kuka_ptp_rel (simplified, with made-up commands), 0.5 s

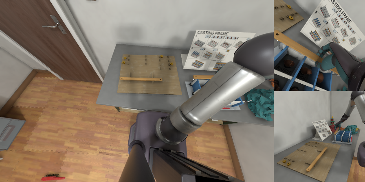R joints 36 34 -24 88 60 56 -95, 464 -364 134, 1 0 -100, 99 12 1, 19, tips 15 30 124, 23 64 126, 6 65 125, -10 43 56, -22 42 51. Torso joints 606. Base. Camera 4 161 671, 44 6 -90, 14 -99 0

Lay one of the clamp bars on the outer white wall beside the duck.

PTP_REL {A1 1.10, A2 0.15, A3 0.77, A4 0.98, A5 1.89, A6 -0.11, A7 -1.76}
GRIP(4.3)
